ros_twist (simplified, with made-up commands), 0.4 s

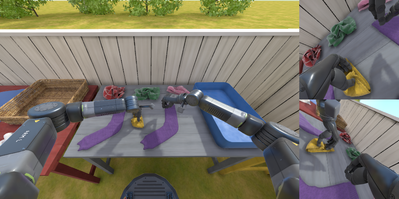R 538 -104 867, 15 19 -97, 60 76 24, 0, tips 14 43 123, 22 51 126, 4 50 126, -13 51 122, -27 53 110. L 490 72 808, -18 0 -98, -98 0 18, 30, tips 15 -24 125, 21 -69 126, 4 -69 125, -13 -70 121, -28 -72 109. Base. Head 0 43. Camera 95 -1 1386, 70 0 -71, 0 -100 0

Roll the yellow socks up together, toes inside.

right_twist: {linear: {x: 0.000, y: 0.000, z: 0.000}, angular: {x: 0.00, y: 0.00, z: 0.00}}
right_gripper: {position: 0.000}
right_thumb: {thumb_x: 0.000, thumb_y: 0.000, thumb_z: 0.000}
right_index: {index_x: 0.000, index_y: 0.000, index_z: 0.000}
right_middle: {middle_x: 0.000, middle_y: 0.000, middle_z: 0.000}
right_ring: {ring_x: 0.000, ring_y: 0.000, ring_z: 0.000}
right_little: {little_x: 0.000, little_y: 0.000, little_z: 0.000}
left_twist: {linear: {x: -0.005, y: 0.000, z: -0.001}, angular: {x: 0.01, y: 0.19, z: 0.00}}
left_gripper: {position: 0.012}
left_thumb: {thumb_x: 0.000, thumb_y: -0.007, thumb_z: 0.000}
left_index: {index_x: 0.000, index_y: 0.012, index_z: -0.002}
left_middle: {middle_x: 0.000, middle_y: 0.012, middle_z: 0.000}
left_ring: {ring_x: 0.000, ring_y: 0.009, ring_z: 0.000}
left_little: {little_x: 0.000, little_y: 0.012, little_z: 0.000}
cmd_vel: {linear: {x: 0.000, y: 0.000}, angular: {z: 0.000}}
head: {pan: 0.00, tilt: 0.00}
